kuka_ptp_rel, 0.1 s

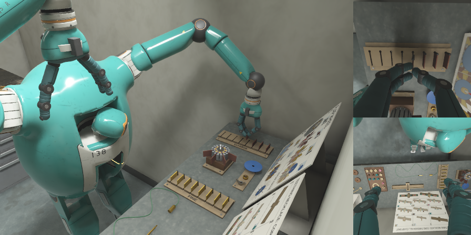R joints 119 63 -45 114 135 -115 5, 271 -140 436, 0 1 -100, 0 100 1, 126, tips 0 -75 146, 12 74 147, -12 74 147. L joints -58 134 34 85 -54 53 0, 418 504 72, -1 1 -100, 100 -4 -1, 0, tips 0 8 145, 12 -6 146, -12 -6 146. Torso joints 472. Base. Camera 742 -399 660, -54 69 -48, 79 61 -2

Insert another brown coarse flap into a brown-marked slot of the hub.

L: PTP_REL {A1 4.19, A2 -2.04, A3 -0.24, A4 4.57, A5 -3.17, A6 1.88, A7 -2.75}
